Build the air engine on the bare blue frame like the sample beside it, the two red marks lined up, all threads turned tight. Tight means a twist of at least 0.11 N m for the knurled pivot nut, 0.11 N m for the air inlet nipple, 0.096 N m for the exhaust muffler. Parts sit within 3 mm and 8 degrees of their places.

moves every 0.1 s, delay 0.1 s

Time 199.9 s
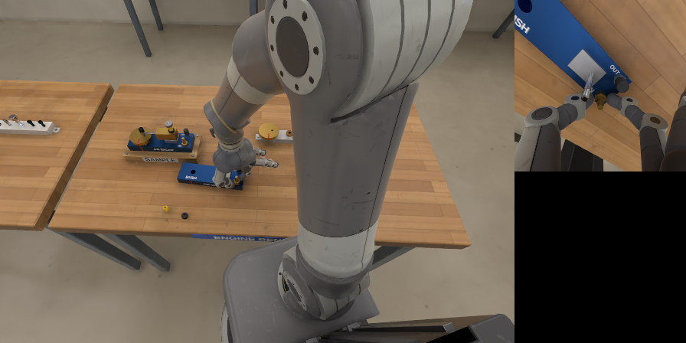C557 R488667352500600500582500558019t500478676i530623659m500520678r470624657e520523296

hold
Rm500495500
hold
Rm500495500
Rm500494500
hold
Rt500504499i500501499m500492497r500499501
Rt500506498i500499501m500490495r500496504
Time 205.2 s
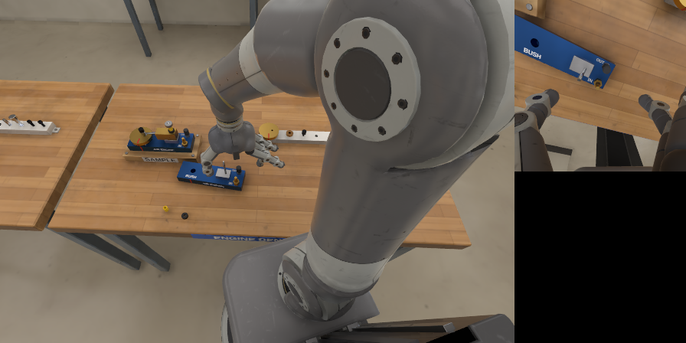C557 R488645353500600501597500522116t500427676i530622660m500565678r470624657e528520283

R504473508501497500500t500507500m500489500
R505474509501497501500t500508500m500488500
R506474511501496501500t500508500m500488500
R507475513501496500500t500509500m500488498
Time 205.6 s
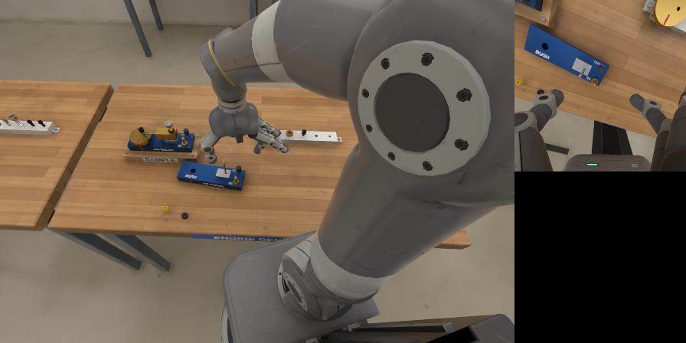C557 R490635357498600503596501527096t500434676i530622660m500553678r470624657e532520277

R508477515501495500500t500509500m500488492
R510479517501494501500t500509499m500488486
R512481518502494501500t500509500m500488485
R514484520502494501500t500510500m500489490
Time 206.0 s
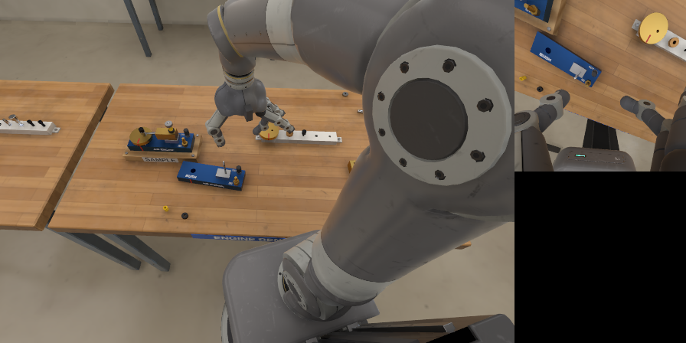C557 R496624365497600505593501536067t500445676i530622660m500535663r470624657e533520276

R515487521502493501500t500510497m500490495
R516491523503492501500t500511490m500498498
R517493522503492500500t500512486m500496499
R518496522503493500500t500511485
